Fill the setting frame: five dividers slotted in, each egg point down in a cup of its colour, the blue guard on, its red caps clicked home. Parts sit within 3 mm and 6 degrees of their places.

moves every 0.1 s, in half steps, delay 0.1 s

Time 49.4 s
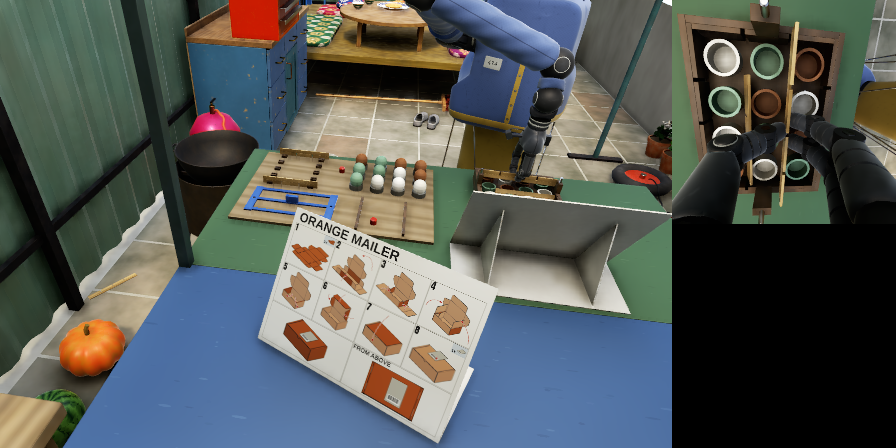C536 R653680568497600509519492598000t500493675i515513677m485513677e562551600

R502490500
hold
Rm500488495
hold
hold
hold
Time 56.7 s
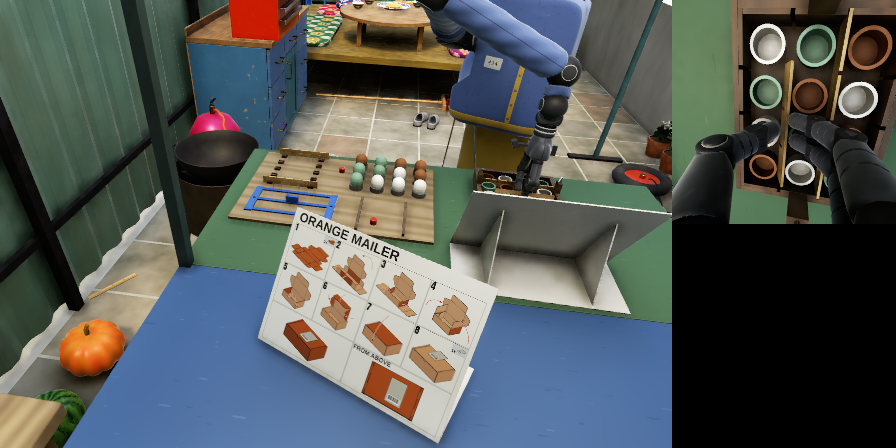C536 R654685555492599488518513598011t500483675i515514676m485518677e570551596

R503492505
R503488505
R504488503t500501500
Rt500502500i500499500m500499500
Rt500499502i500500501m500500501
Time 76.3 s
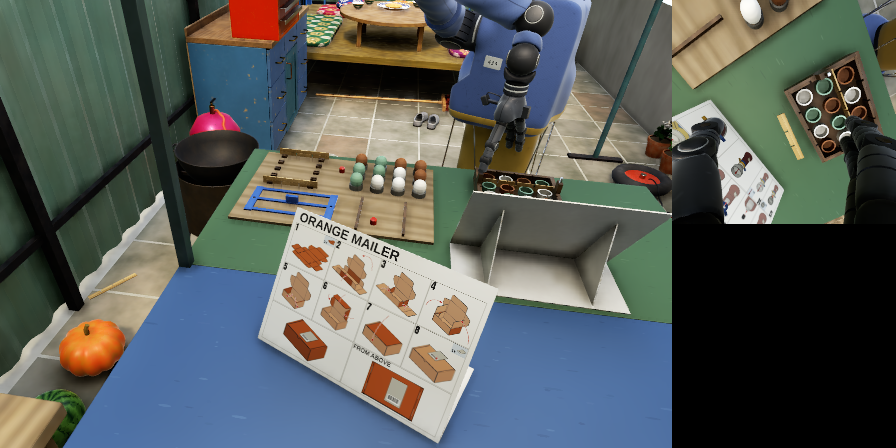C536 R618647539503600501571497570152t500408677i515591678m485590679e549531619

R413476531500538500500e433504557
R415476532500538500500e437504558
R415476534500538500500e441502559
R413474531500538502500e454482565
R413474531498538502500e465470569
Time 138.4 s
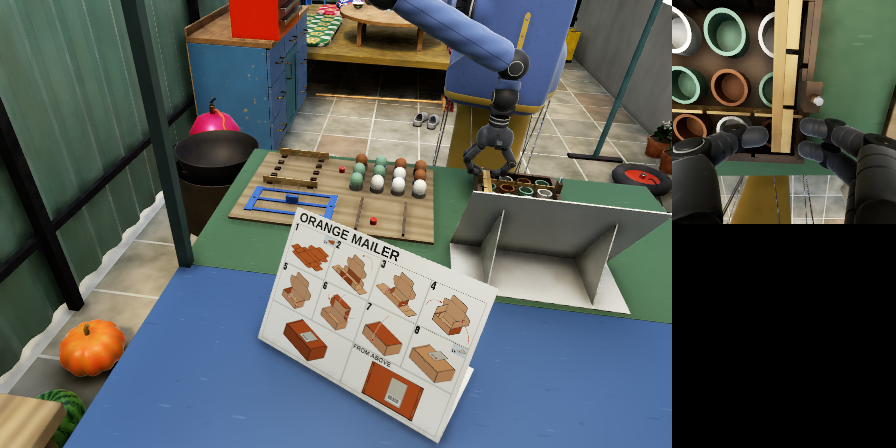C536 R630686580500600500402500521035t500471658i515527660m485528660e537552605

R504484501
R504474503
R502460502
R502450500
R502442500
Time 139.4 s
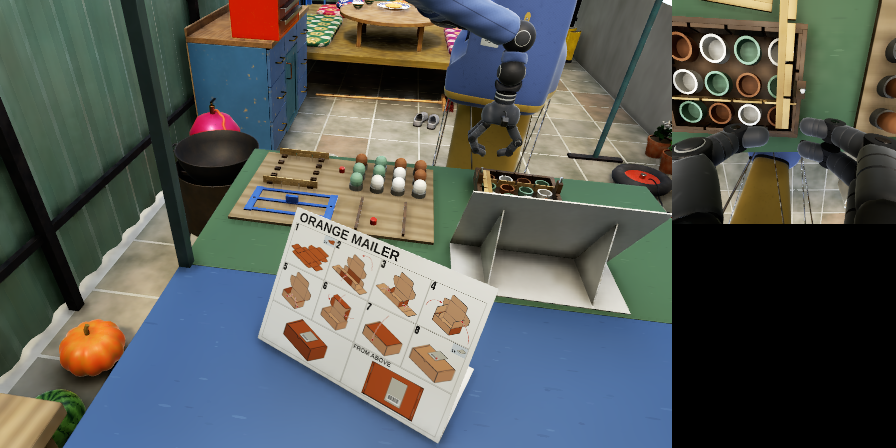C536 R630665580500600500402500521034t500471658i515527660m485528660e536537612

R502484500
hold
hold
hold
R502498502t500497503i500503503m500502503
Rt500486512i500516513m500515513
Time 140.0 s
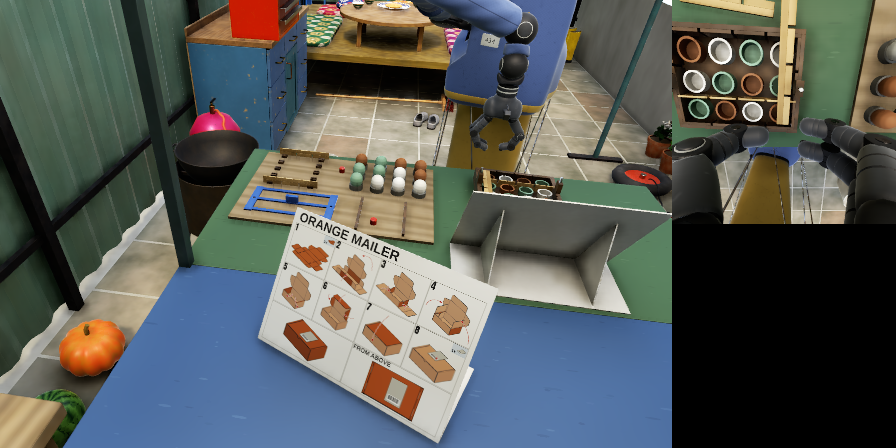C536 R630663580500600500402500521034t500471658i515527660m485528660e536535612

Rt500464520i500539520m500538520
Rt500450516i500548516m500548516
Rt500454506i500541506m500541506
hold
Rt500486497i500514497m500514497
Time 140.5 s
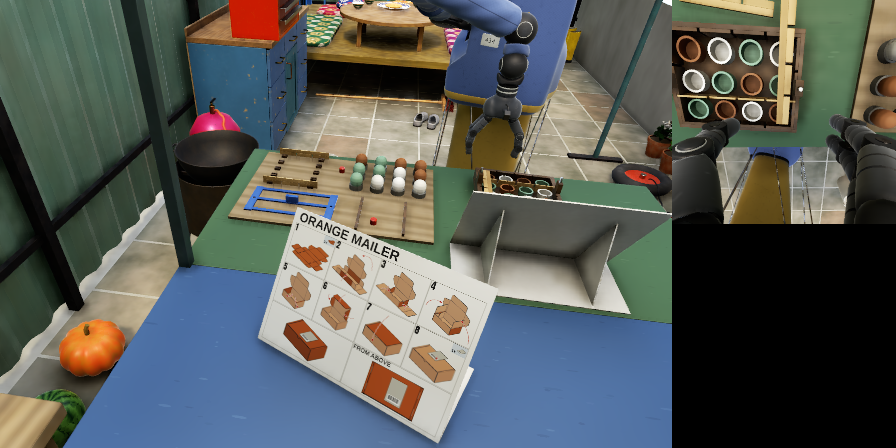C536 R630663580500600500402500521141t500417679i515580680m485580680e535535612

Ri500508498m500508498
hold
R500498498t500507500i500493500m500493500
R496496489t500513500i500488500m500488500
R491494482500500498500t500512500i500488500m500489500
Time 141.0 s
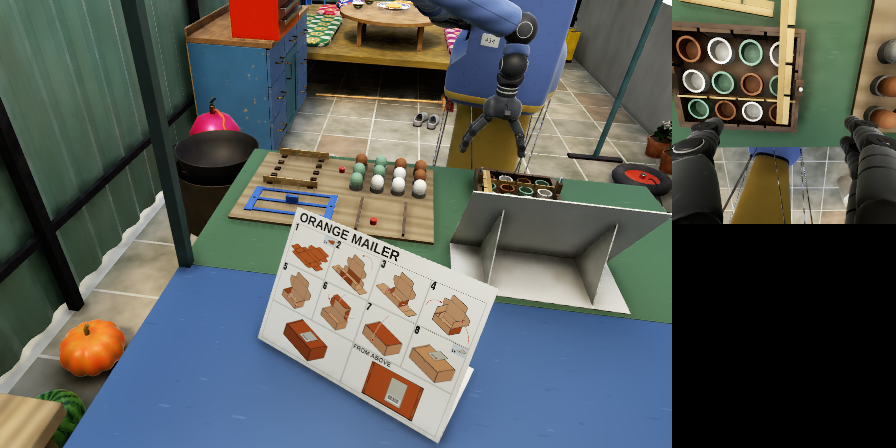C536 R630663580500600500402500521152t500410677i515588678m485588678e535535612

R492494478499500496500t500510499i500490499m500490499
R492496478499500496500t500507500i500489500m500489500
R491496480499500494500t500506500i500489500m500489500
R493494481497500493500t500506500i500488500m500488500
R491494480497500491500t500507500i500488500m500489500
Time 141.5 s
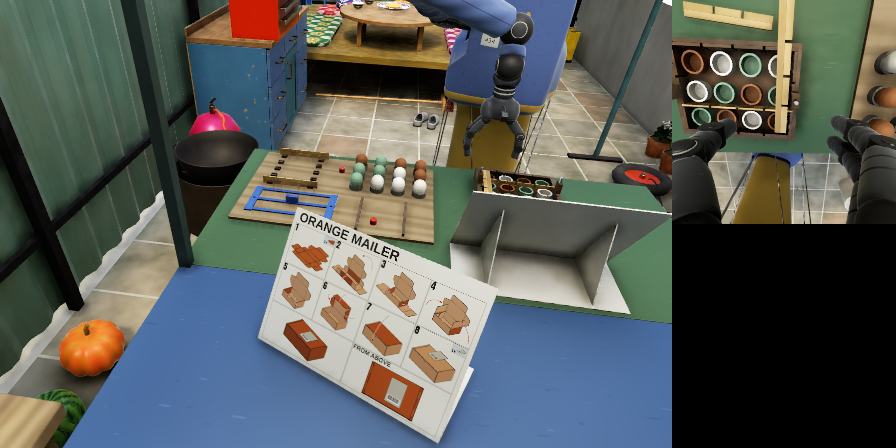C536 R627662574504600500402504521118t500427677i515567678m485567678e530538615

R494494479498500489500t500507500i500488500m500489500
R492496478496500489500t500508500i500488500m500488500
R491494480496500487500t500509500i500488500m500488500
R493494481497498485500t500509500i500488500m500488500
R491496480497500485500t500509500i500488500m500488500
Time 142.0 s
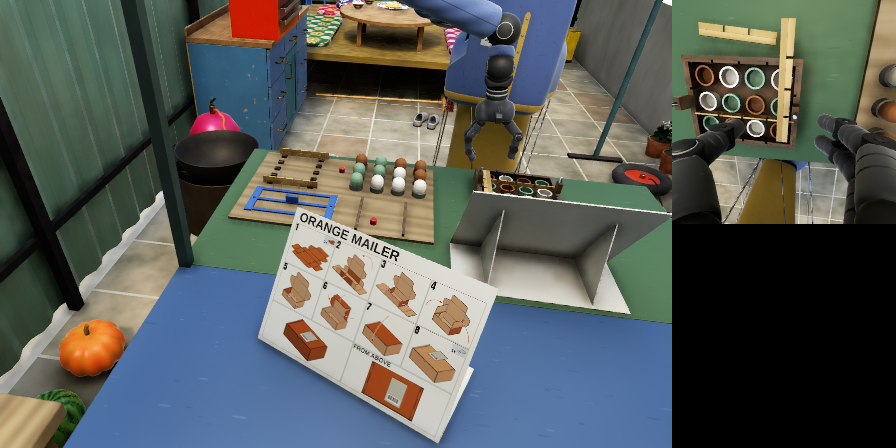C536 R625661568513599497403513520091t500437677i515551678m485552678e523541619

R491496480497500485500t500509500i500488500m500488500e463522528
R491494480497500485500t500509500i500488500m500488500
R491494480495500483500t500511500i500488500m500488500
R491496480495500481500t500512500i500488500m500488500
R489496480495500481500t500512500i500488500m500488500
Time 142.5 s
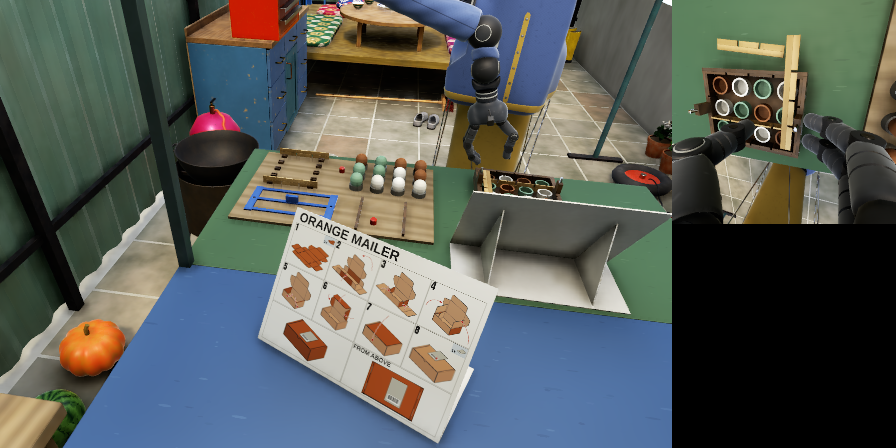C536 R623660563527596495406527519060t500451677i515533678m485534678e513547626

R490496478495500481500t500512500i500489500m500488500
R490496478495500481500t500512500i500494500m500494500
R491498480495500481500t500513500i500496500m500495500
R491496480495500481500t500513500
R491496480495500481500t500502499i500497499m500496499
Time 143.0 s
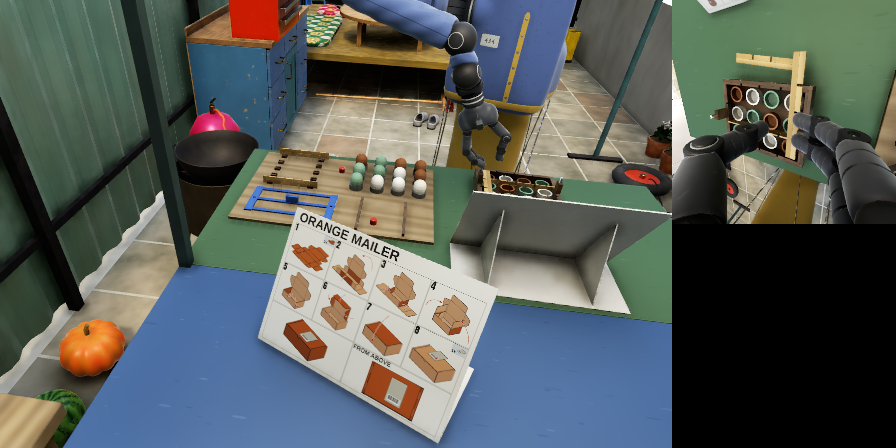C536 R620660557543590492412543518028t500470677i515520678m485521678e503556634

R491496480496500479500t500508497i500492497m500492497
R491496480496500479500t500502500i500499500m500499500
R489496480496500479500t500508498i500496499m500496499
R491496480495500481500t500511497i500494498m500494498
R491496480495500481500t500500501i500503501m500503501
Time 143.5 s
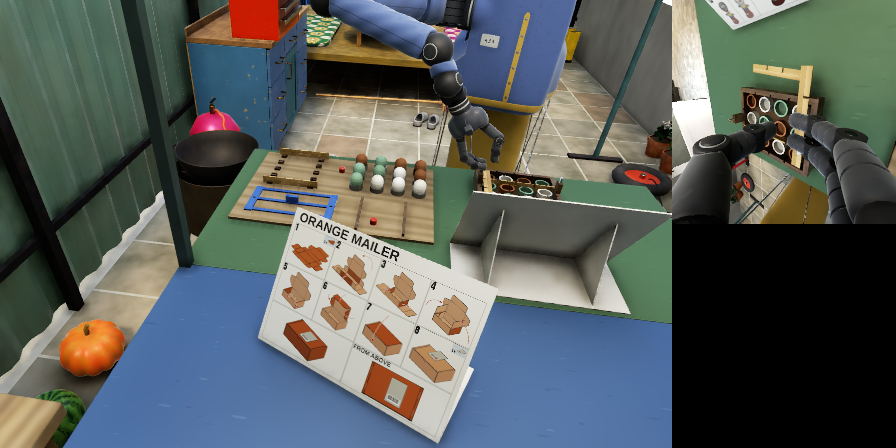C536 R617659551560580489422561516011t500481675i515515677m485515677e494569643

R491496480495500481500t500497502
R491498480495500481500
R491498480495500481500
R492496478495500481500
R493496481495500481500
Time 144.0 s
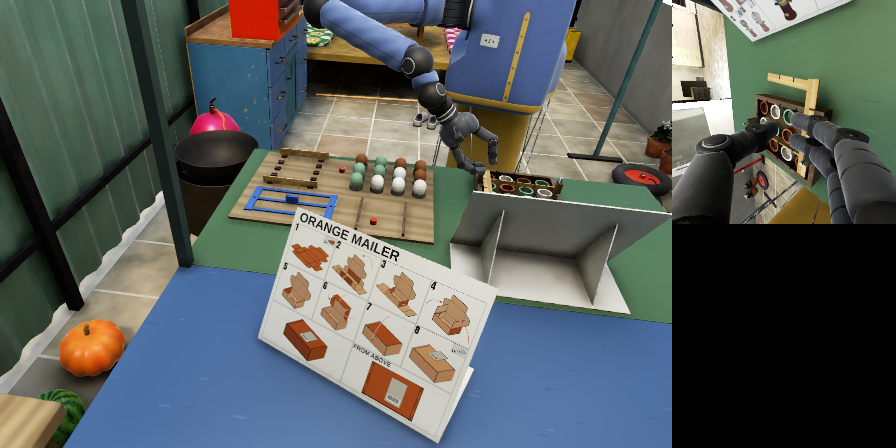C536 R615658545572568486433573513015t500481676i515518678m485518678e490579648

R491498480495500483500
R491500480497500483500
R492500478497502485500e493528507
R495504483497500485500
R496506487496500487500
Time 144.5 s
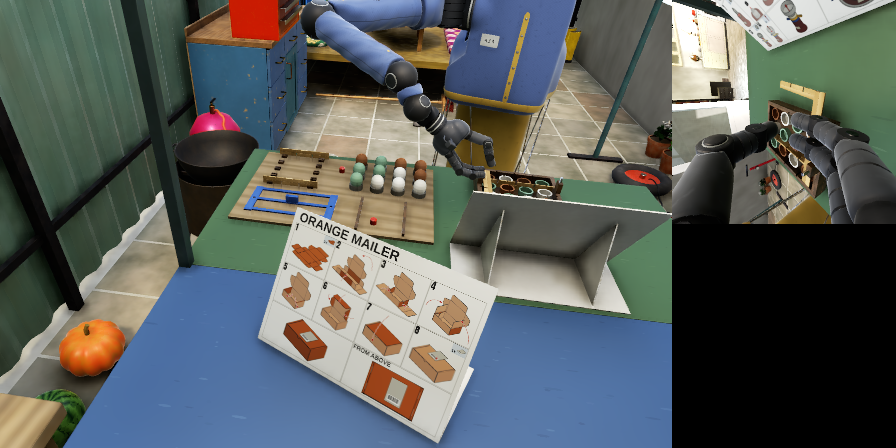C536 R612658539581556484445583511015t500480676i515518678m485518678e489586650

R497510491496500487500
R499512496496500487500
R500514500498500489500
R502516502497502491500
R504518503497502493500
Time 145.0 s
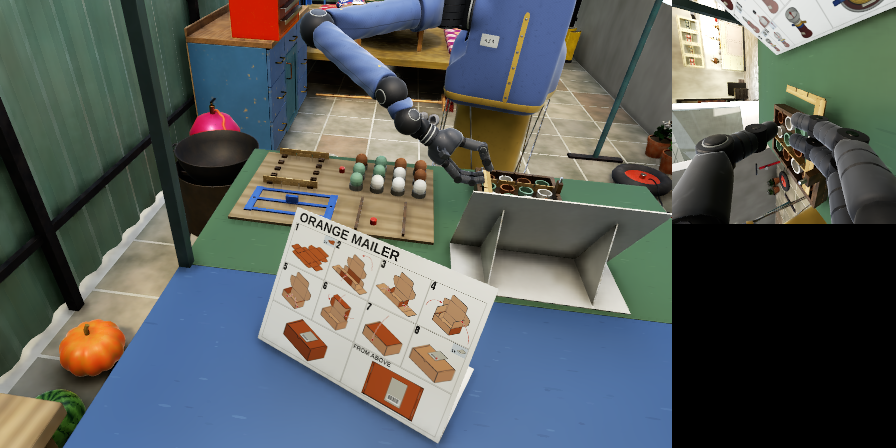C536 R611661538587547484454588509015t500480676i515518678m485518678e488594652

R504522503499500494500
R502522500499500494500
R502526500
R502530502
R502536500
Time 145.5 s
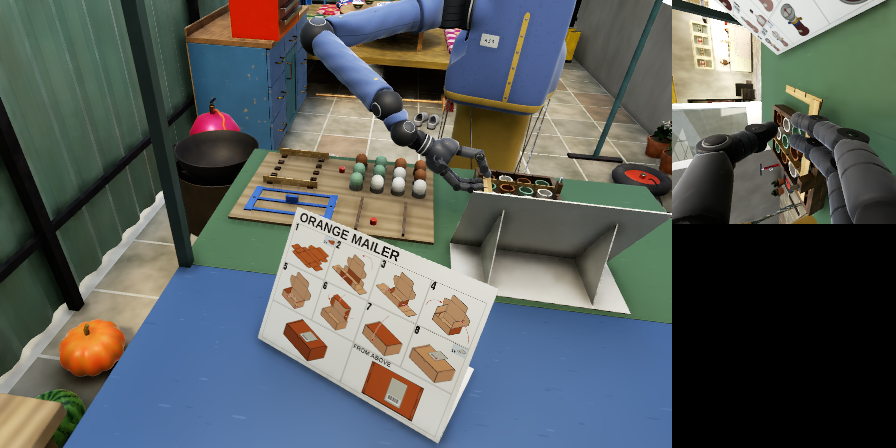C536 R611668538589542483458591508015t500480676i515518678m485518678e488600653

R504544501
R504548501
R502548500
R502546502
R504540503
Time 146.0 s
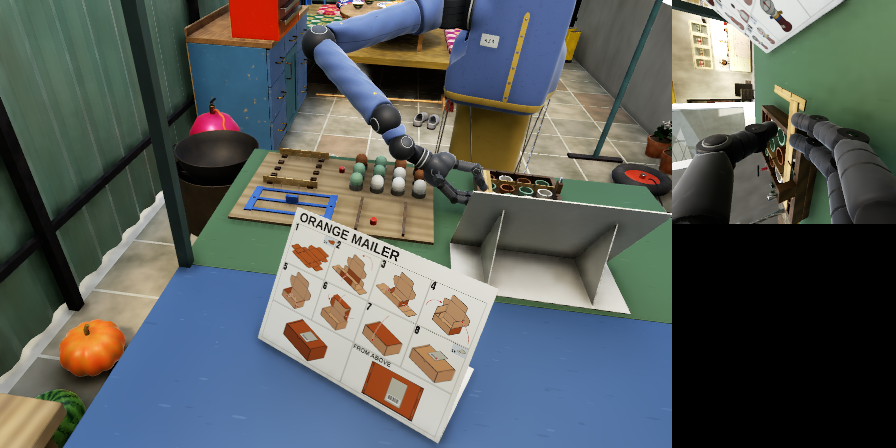C536 R611678538589542483458591508015t500480676i515518678m485518678e490605652

R502530500
R502520500
hold
hold
hold
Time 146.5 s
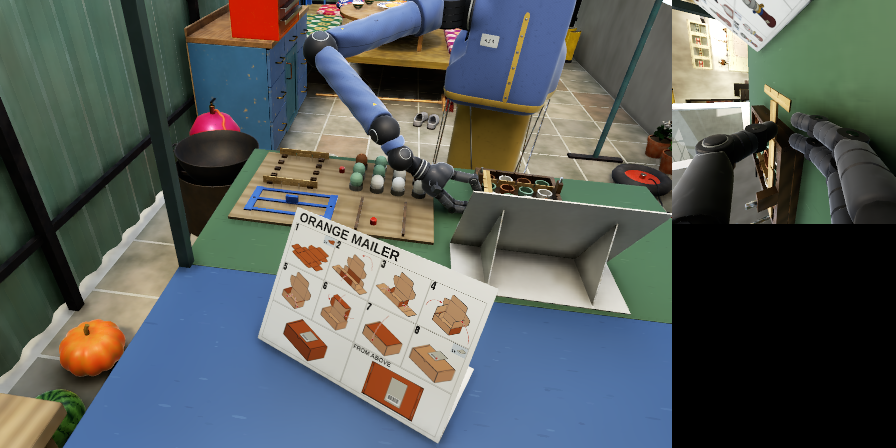C536 R611686538589542483458591508015t500480676i515518678m485518678e491609651

R502498500
hold
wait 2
R512498500
R521498498
R531498495
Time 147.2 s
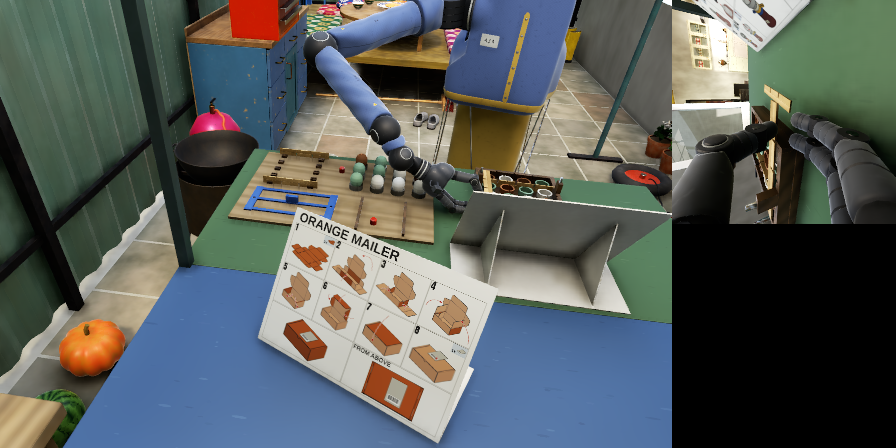C536 R613686538589542483458591508015t500480676i515518678m485518678e491609651

R533498496
R531498497
R521496498498500500500
R511496498
R504498501
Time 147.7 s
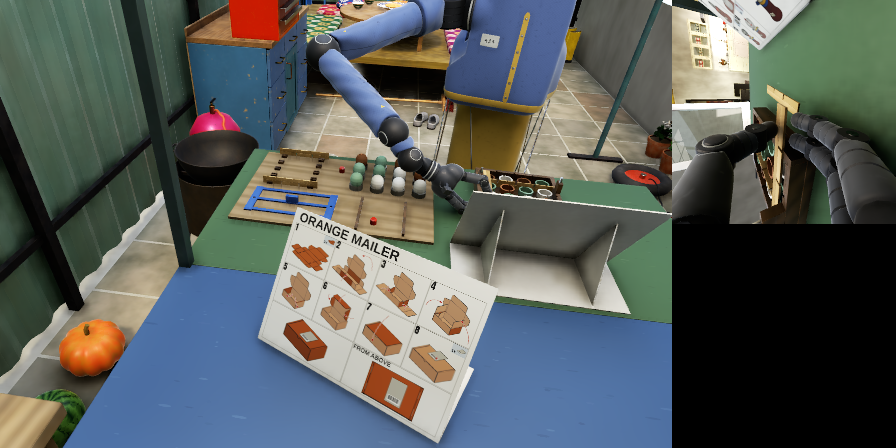C536 R619686536589542482459591507015t500480676i515518678m485518678e493611647

hold
hold
Rt500504500i500496500m500496500
Ri500495500m500495500
Rt500504500i500495500m500495500
Rt500504500i500495500m500495500
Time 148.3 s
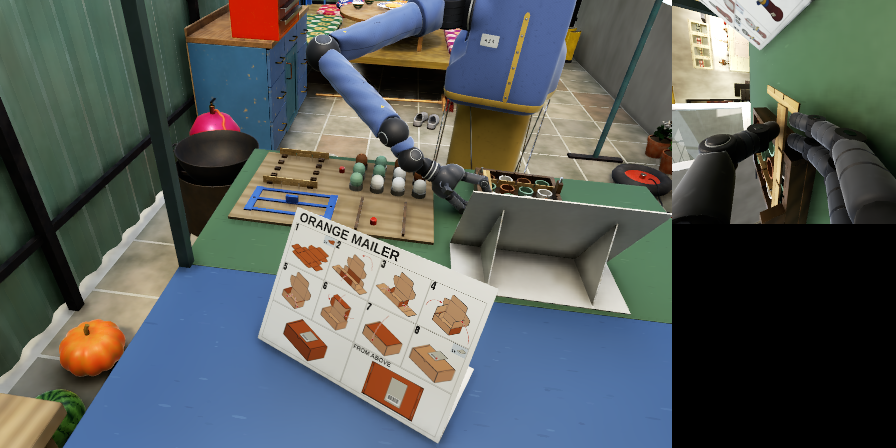C536 R619686537589542482459591507009t500483676i515515678m485515678e493611647

Rt500504500i500495500m500495500
Rt500502500i500495500m500495500
Rt500503499i500497499m500498499
Rt500510495i500493496m500494496
Rt500517492i500488494m500489495
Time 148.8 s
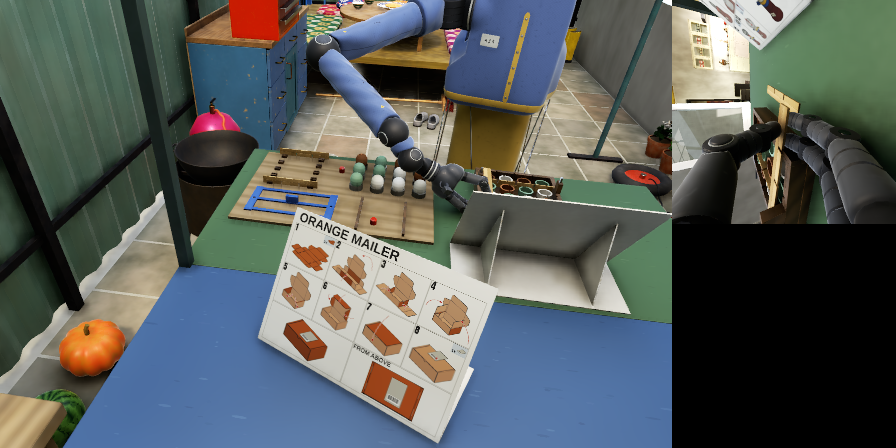C536 R619686536589542482459591507001t500486677i515511678m485509677e493611647

Rt500519491i500486494m500488495
hold
R502496500
R502492500i500487494
R502484500
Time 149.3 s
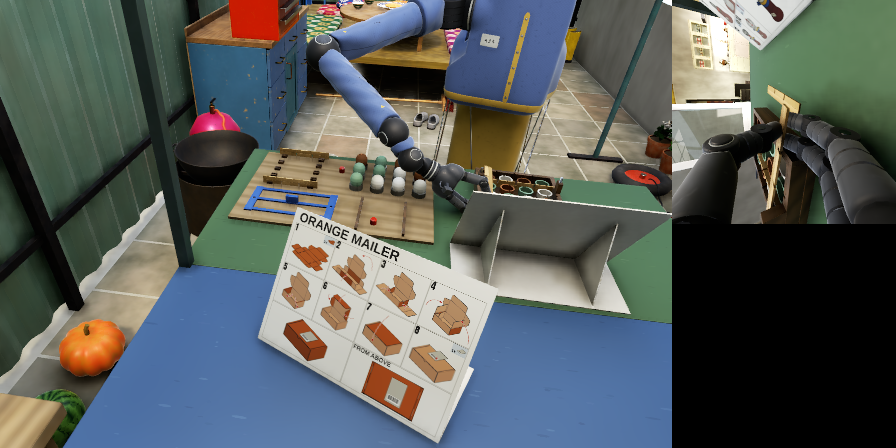C536 R619686536589542482459591508000t500487676i515509677m485507677e493611647

R502476502
R502462500
R504450501e493472503
R504444501
R504448501
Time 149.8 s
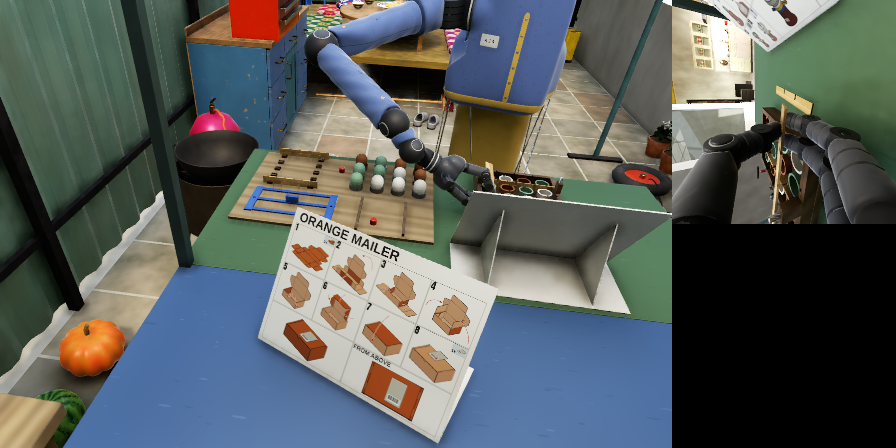C536 R619676536589542482459591507000t500487676i515508677m485508677e492605648

R504462501
R504476501
R502488500
hold
Rt500518491i500489495
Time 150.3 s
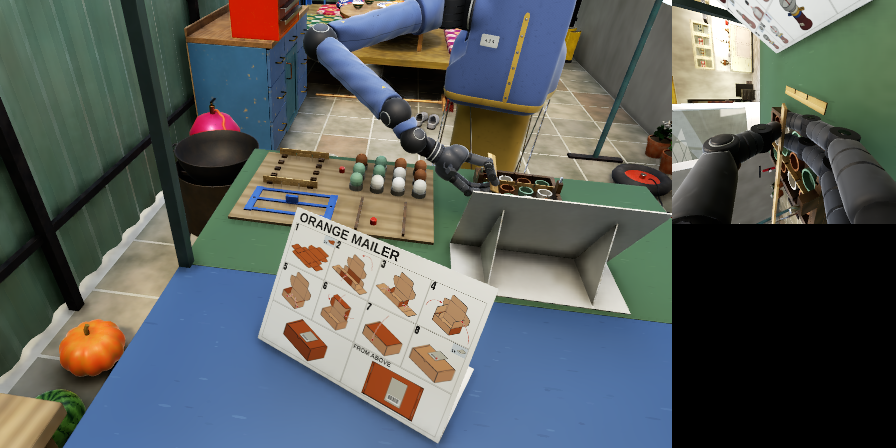C536 R619671536589542482459591507000t500487676i515508677m485508677e491603649

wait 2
R515488505
R527478509502498500500
R539472511503492507500
R545472510502484513500
R545476508503476519500
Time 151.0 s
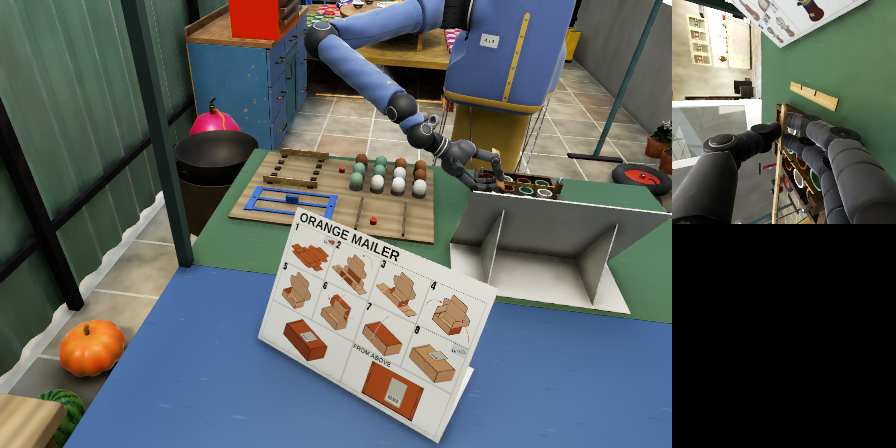C536 R624667538588544486456590507000t500487676i515508677m485508677e492601647

R537482507502470523500
R533484506502468525500
R533488506501468527500
R533488506499470526500
R535490506497470526500
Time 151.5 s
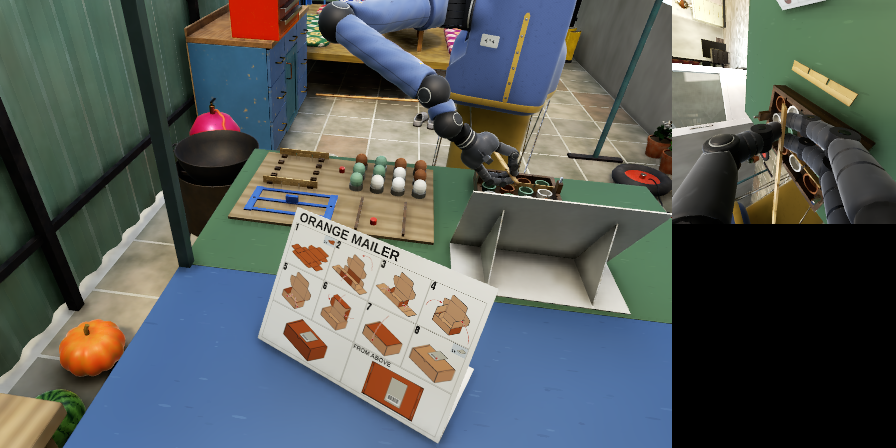C536 R633664540579561509439579494000t500487676i515508677m485508677e504582629

R535492508495468526500
R535492506495468526500
R535492508494468525500
R535494508492470525500
R537494509492470525500
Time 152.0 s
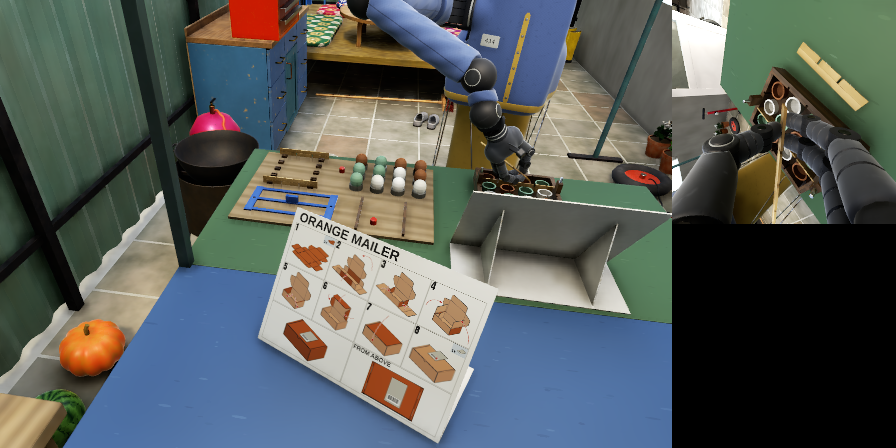C536 R641663543559577524429564471000t500487676i515508677m485508677e525560612

R537494509492470523500t500519491i500490496
R537496509490468523500
R535496508486468522500
R535496510486470522500
R535496510484470520500
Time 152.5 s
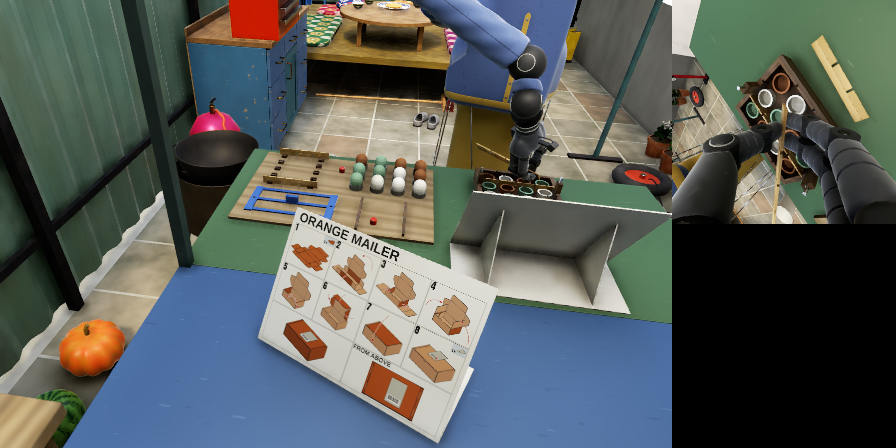C536 R650663545533590529430543443000t500488676i515509677m485508677e553538601

R537496511484470520500
R537496511482470519500
R536498513483470517500
R534498512481470517500
R534498512481468515500
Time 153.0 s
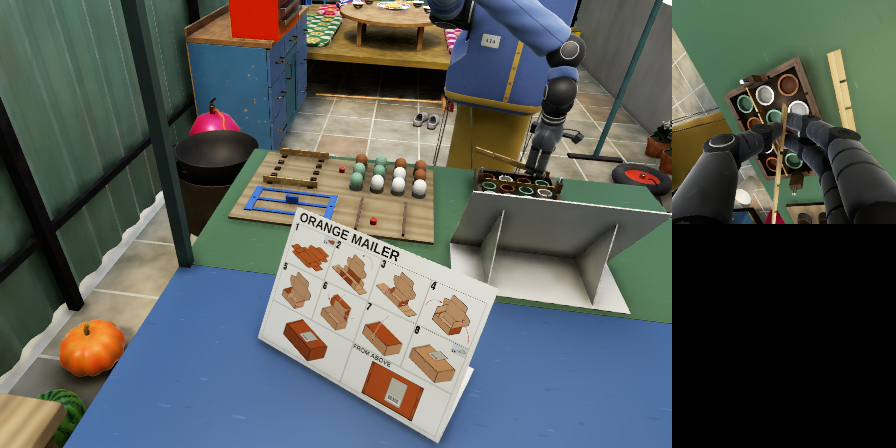C536 R657663547513597521442525423000t500488676i515509677m485508677e571527599

R536498513479468515500
R534500512479470513500
R532502512478470510500
R532506514478470510500
R532508514476470508500
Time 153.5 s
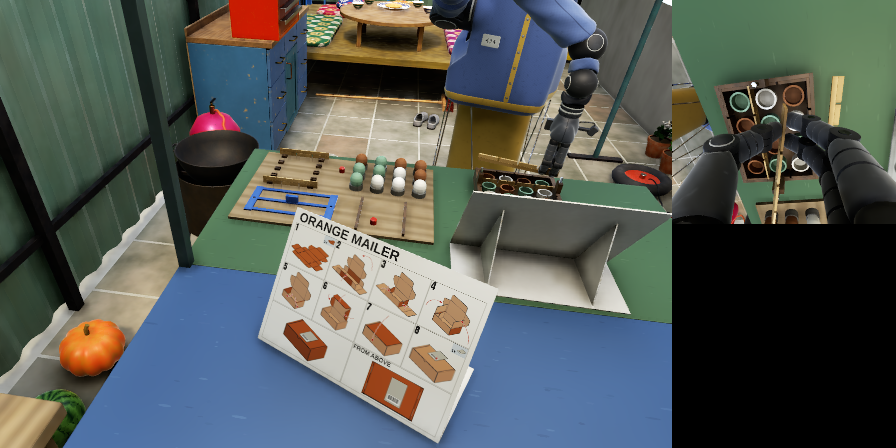C536 R665663550499600504464503407000t500488676i515509677m485508677e589516600

R536518514479472506500
R536530513481476505500
R525548508489486504500e539518485
R511554504
R504546503
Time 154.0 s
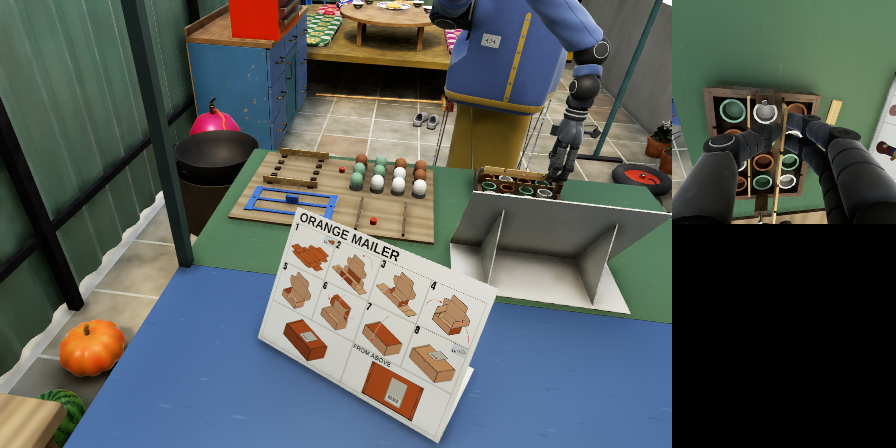C536 R672673552494599489483488402000t500488676i515509677m485508677e602515599

R500530502
R500512502
hold
hold
hold
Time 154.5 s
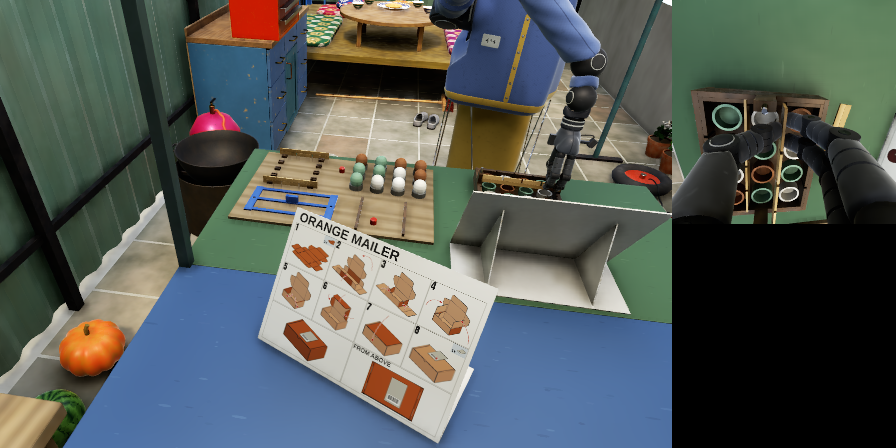C536 R672678552494599489483488402000t500488676i515509677m485508677e603518597

hold
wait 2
R500500500498500498500
R500504500
R498506500497498495500
R500504500497498495500
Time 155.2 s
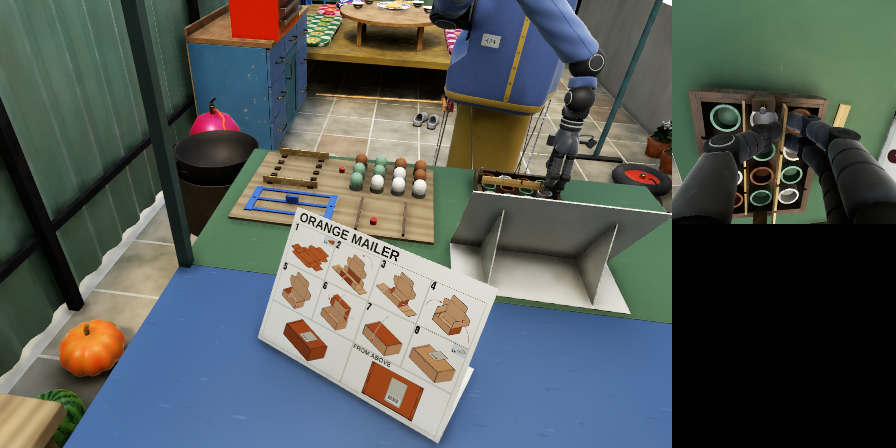C536 R672678552496599488483487402000t500488676i515509677m485508677e601519597

R500504500
R502504500
R502504498
R500502498
R498500498
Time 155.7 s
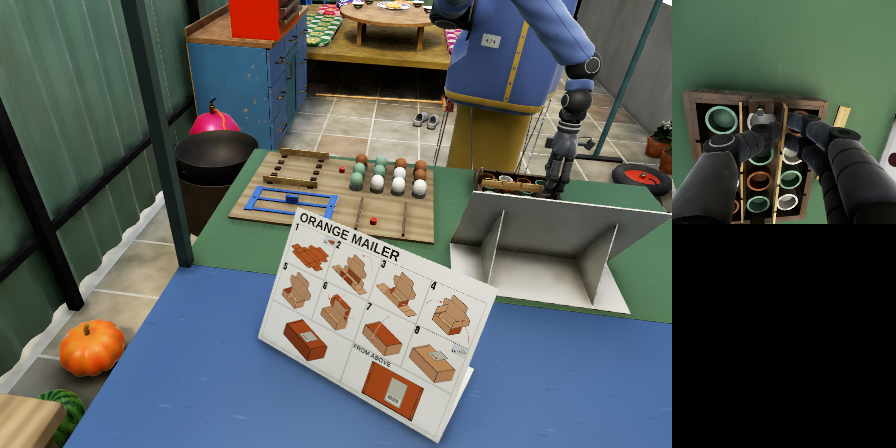C536 R672680551498599487484486402000t500488676i515509677m485508677e600520596

R498500498t500519490i500490496m500490496
R498502500
R497504504500502500500
R497504504500502502500
R500504502
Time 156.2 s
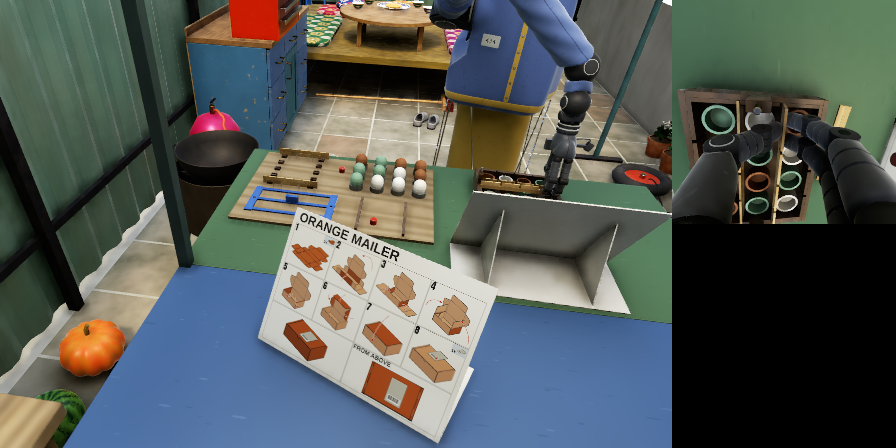C536 R671681551497599487483486402000t500488676i515509677m485508677e599521596

R501504504502498502500
hold
R501502506
R501502504
R502506502500500502500
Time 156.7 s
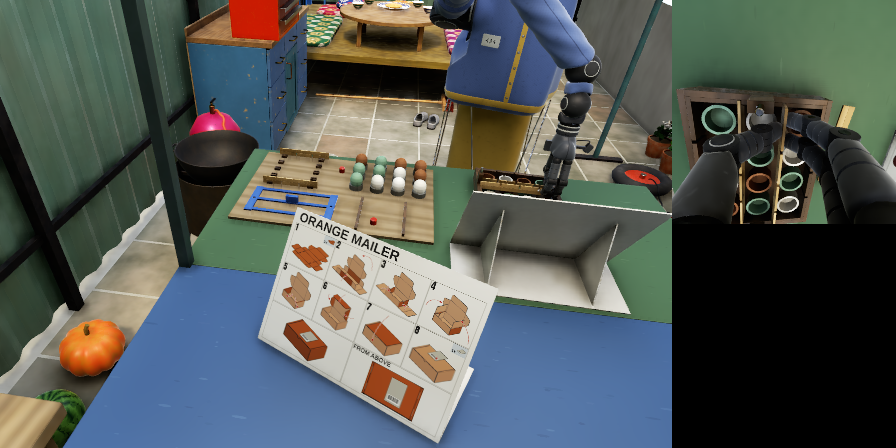C536 R671682551497599487484487402000t500488676i515509677m485508677e600522595

R504508501499500504500
R504508499
hold
R500500500
hold
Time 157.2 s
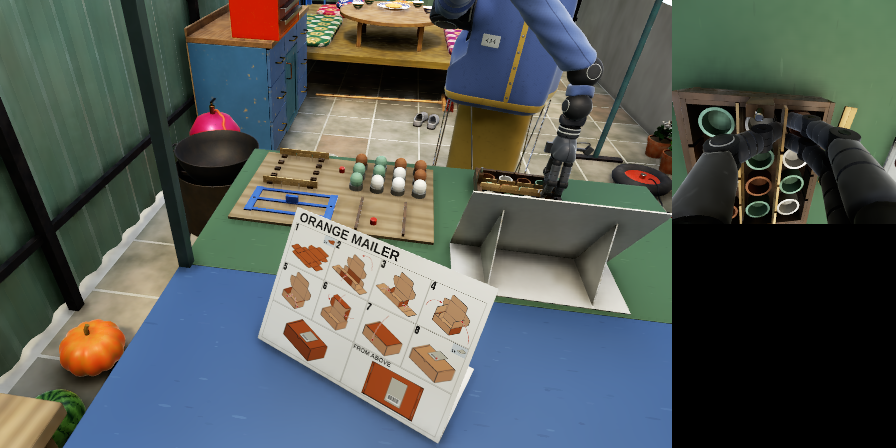C536 R671684551495599487484487402000t500488676i515509677m485508677e603523595

hold
Rt500510496i500495498m500495498
R500498500t500501500i500499500m500499500
Rt500498500i500501500m500501500
R502496502t500497500i500502500m500502500
R502482502t500496500i500504500m500504500
